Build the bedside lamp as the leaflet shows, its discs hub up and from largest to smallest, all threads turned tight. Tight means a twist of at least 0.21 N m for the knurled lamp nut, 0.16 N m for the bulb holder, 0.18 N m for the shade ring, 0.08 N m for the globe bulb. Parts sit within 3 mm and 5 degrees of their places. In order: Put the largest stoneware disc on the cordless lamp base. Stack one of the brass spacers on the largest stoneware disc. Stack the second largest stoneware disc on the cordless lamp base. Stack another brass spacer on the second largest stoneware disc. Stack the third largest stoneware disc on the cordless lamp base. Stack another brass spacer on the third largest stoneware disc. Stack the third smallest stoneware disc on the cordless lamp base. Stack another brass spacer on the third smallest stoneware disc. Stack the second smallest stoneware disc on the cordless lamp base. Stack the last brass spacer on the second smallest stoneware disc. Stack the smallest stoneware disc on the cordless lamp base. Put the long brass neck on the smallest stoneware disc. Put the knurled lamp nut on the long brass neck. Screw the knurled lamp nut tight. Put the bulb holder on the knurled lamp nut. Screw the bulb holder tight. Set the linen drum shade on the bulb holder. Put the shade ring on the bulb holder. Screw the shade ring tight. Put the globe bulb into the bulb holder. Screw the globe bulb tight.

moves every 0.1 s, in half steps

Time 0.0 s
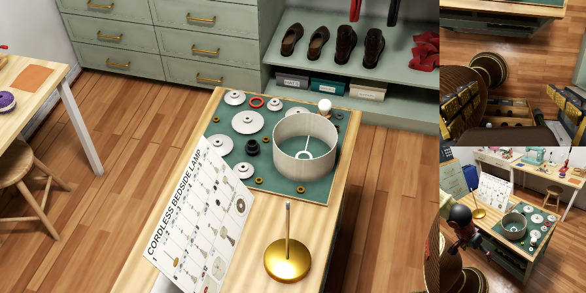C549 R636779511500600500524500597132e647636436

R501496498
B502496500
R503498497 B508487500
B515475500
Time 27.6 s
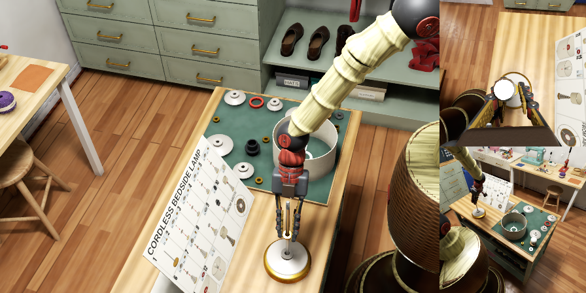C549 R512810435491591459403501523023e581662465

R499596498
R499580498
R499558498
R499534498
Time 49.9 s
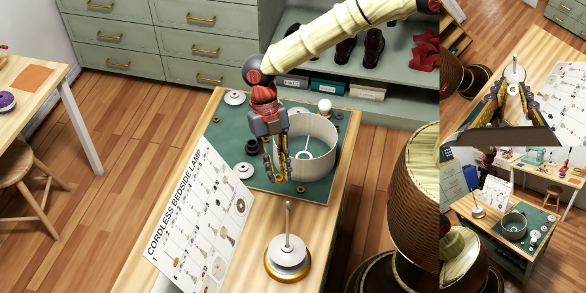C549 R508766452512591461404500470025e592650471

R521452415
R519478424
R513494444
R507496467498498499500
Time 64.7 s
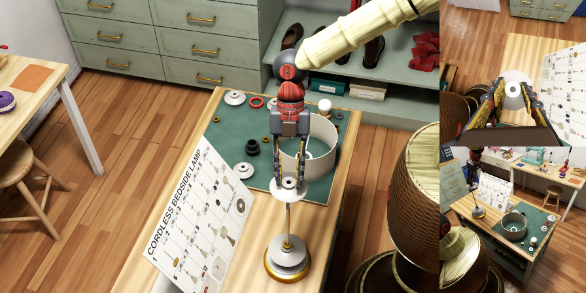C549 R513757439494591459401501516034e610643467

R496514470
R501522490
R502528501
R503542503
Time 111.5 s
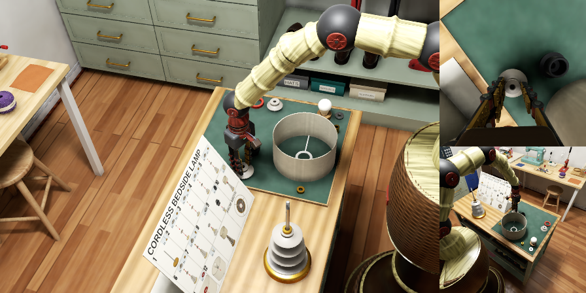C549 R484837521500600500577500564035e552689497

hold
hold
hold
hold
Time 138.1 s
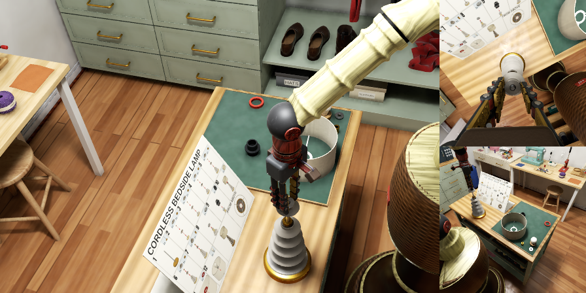C549 R511770434501600500575500567034e597643457

R499576504
R499556504
R499530504
R499510504
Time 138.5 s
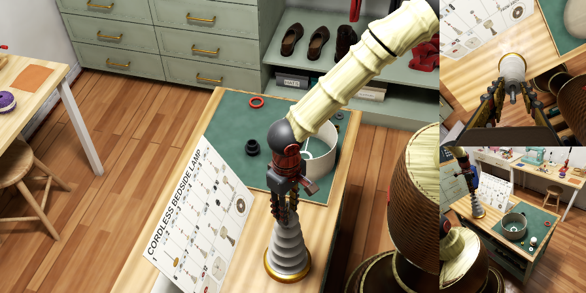C549 R511783434501600500574500567034e591647455

R499502504501500502513
R499498504
hold
hold
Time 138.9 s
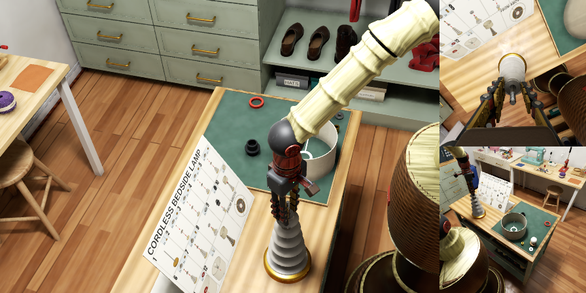C549 R511783434500600500574500567036e590647455

hold
hold
hold
hold
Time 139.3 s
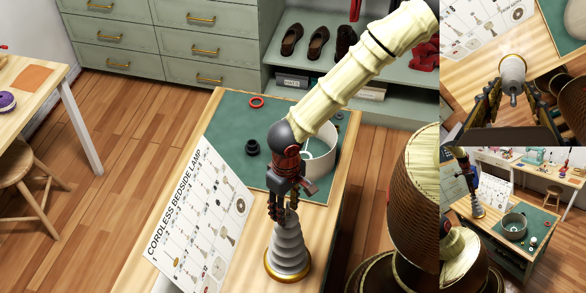C549 R511783435500600500574500567047e591647455

hold
hold
hold
R495484511
R486470521
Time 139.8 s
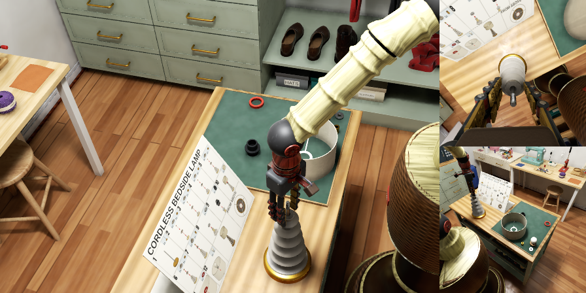C549 R511783435500600500574500567047e591647455

R476450543498496499500
R478442566498490499500
R498454591500480500500
R527478607502468501485
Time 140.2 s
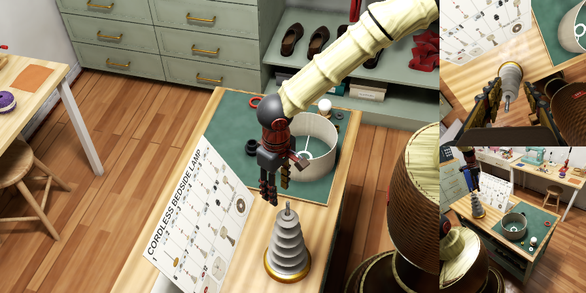C549 R506773448500600499569500572047e593644461

R552498614502460501500
R564510615500456500500
R568516614500454500500
R568516614502454501500
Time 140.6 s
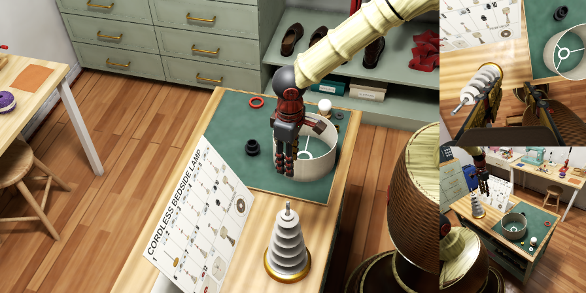C549 R518775471500600499545501589047e602641468

R566516615502454501500
R568518616502454499500
R566516615502454499500
R568516614504454501500
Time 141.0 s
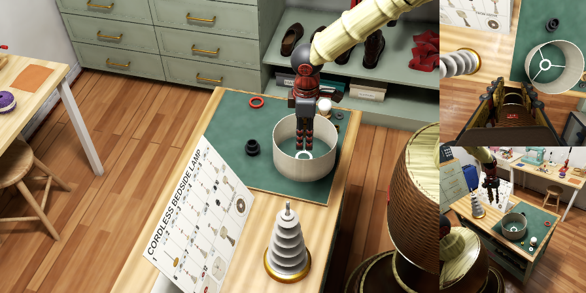C549 R530778492500600498518501598036e609640474

R568516614504454501500
R568516616502454501500
R566516615502454499500
R566516615502454499500
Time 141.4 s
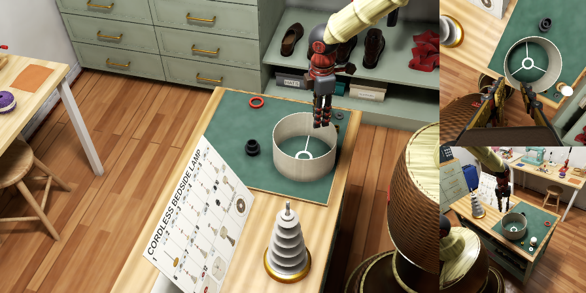C549 R544781515499600498485502599032e612641480

R566518615504454499500
R566520615504452501500
R565532611504452501500
R561550604502450499500
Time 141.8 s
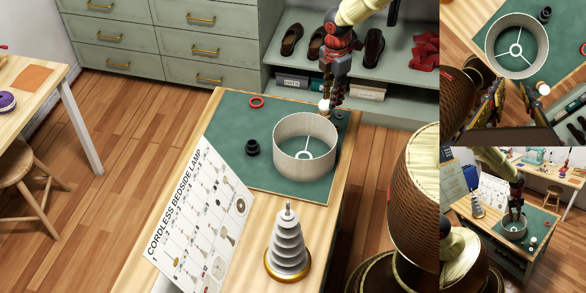C549 R559787541499600499449501586032e612643490

R551576586502450499500
R539598569504452499500
R527616545504456499500
R516620525504462499500
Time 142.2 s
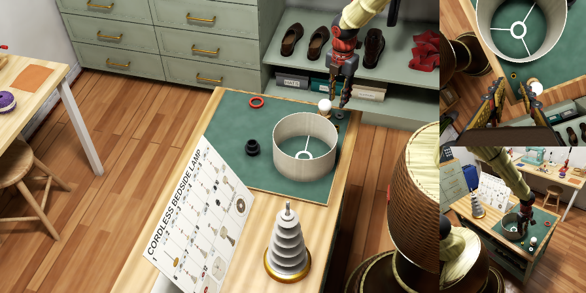C549 R567806556500600499424501565032e606653506

R508612508502470501500
R504592501504476501500
R503564497504484501500
R502538494502490501500
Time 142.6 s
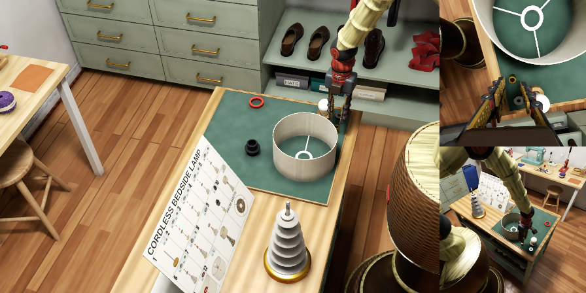C549 R569826558500600499413501550032e599664517

R499516498
hold
R501498498
hold
hold
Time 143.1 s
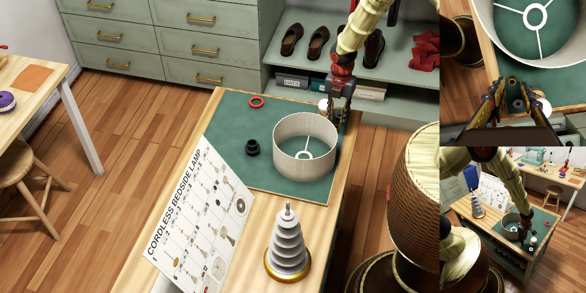C549 R568828558500600499413500548032e598666518

hold
R501496496
hold
R501496496
R501498496
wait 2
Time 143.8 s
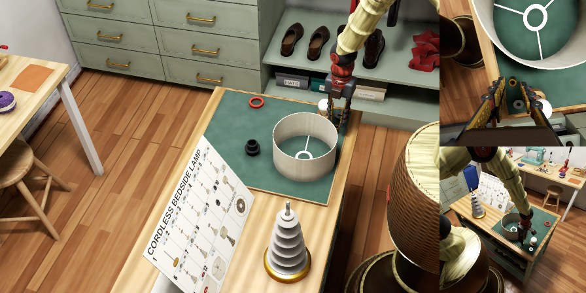C549 R568828557500600499413500548032e598666518

R502510501
R504526501
R504540501
R502542499
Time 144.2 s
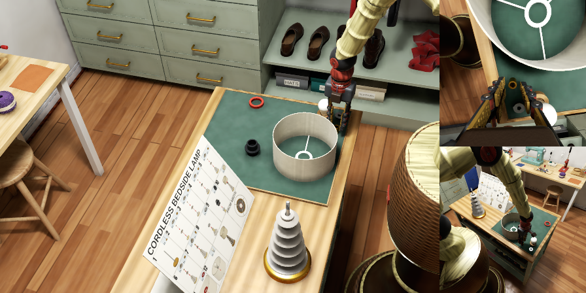C549 R569835558500600499413501548032e596669521

R502534499
R503524497
R503512497
hold
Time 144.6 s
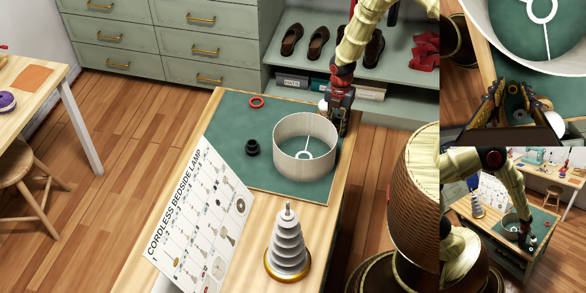C549 R569840558500600499413501548032e594674524

R500496500
R501496498502500501482
R501496498
hold
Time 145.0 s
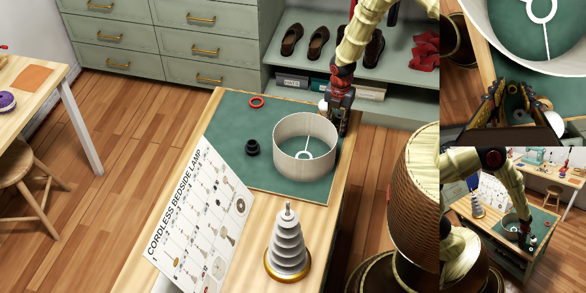C549 R569840558500600500412500548032e594674524

hold
hold
hold
hold
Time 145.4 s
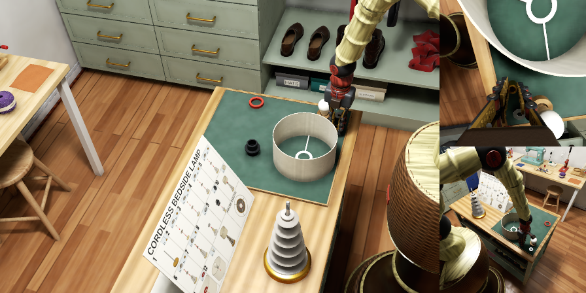C549 R569840558500600500413500548018e594674524

hold
hold
R502496499500500500495
hold
hold
R501496498
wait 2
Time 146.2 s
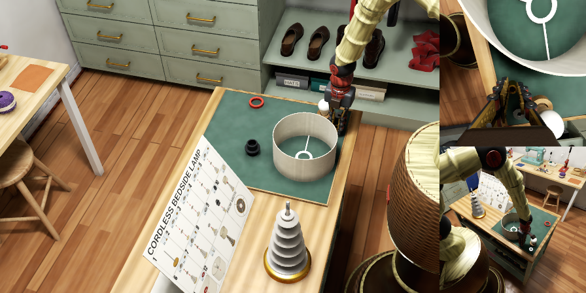C549 R569839558500600500413500548018e594674524

hold
R501480498
R501460498
R501424496
R502398492
